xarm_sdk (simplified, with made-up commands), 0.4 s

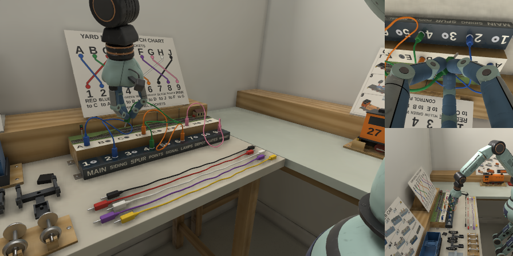R 522 149 162, 23 -12 -97, 47 88 0, 5, tips 0 -12 146, 5 2 145, -11 7 147. Base. Camera -39 349 326, 76 -56 -33, -58 -81 4
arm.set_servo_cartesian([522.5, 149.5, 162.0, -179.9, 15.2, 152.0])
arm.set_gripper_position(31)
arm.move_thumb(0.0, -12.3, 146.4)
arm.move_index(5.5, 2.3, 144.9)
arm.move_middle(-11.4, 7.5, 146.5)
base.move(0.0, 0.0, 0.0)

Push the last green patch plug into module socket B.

arm.set_servo_cartesian([562.8, 173.9, 169.2, -169.5, 27.6, 162.0])
arm.set_gripper_position(0)
arm.move_thumb(-1.0, -1.3, 140.4)
arm.move_index(4.5, 1.3, 143.9)
arm.move_middle(-0.3, -5.5, 137.5)
